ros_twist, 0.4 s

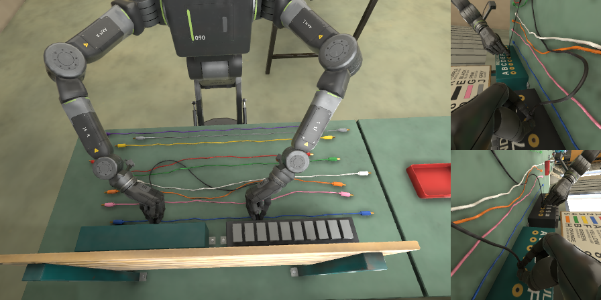R 647 -209 63, 72 2 -70, -1 100 2, 0, tips 16 36 124, 16 57 125, 7 45 62, -10 43 55, -22 42 51. L 653 120 61, 72 -4 -69, 3 100 -2, 1, tips 17 -35 124, 16 -57 125, 7 -45 62, -10 -43 56, -22 -42 51. Base. Camera 832 32 809, -50 -1 -87, 4 100 -3

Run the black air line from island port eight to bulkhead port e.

right_twist: {linear: {x: -0.003, y: 0.001, z: 0.001}, angular: {x: 0.00, y: 0.00, z: 0.00}}
right_gripper: {position: 0.001}
right_thumb: {thumb_x: -0.001, thumb_y: -0.002, thumb_z: 0.000}
right_index: {index_x: 0.000, index_y: 0.000, index_z: 0.000}
right_middle: {middle_x: 0.000, middle_y: 0.000, middle_z: 0.000}
right_ring: {ring_x: 0.000, ring_y: 0.000, ring_z: 0.000}
right_little: {little_x: 0.000, little_y: 0.000, little_z: 0.000}
left_twist: {linear: {x: -0.003, y: 0.000, z: 0.002}, angular: {x: 0.00, y: 0.00, z: 0.00}}
left_gripper: {position: 0.001}
left_thumb: {thumb_x: 0.000, thumb_y: 0.000, thumb_z: 0.000}
left_index: {index_x: 0.000, index_y: 0.000, index_z: 0.000}
left_middle: {middle_x: 0.000, middle_y: 0.000, middle_z: 0.000}
left_ring: {ring_x: 0.000, ring_y: 0.000, ring_z: 0.000}
left_little: {little_x: 0.000, little_y: 0.000, little_z: 0.000}
cmd_vel: {linear: {x: 0.000, y: 0.000}, angular: {z: 0.000}}
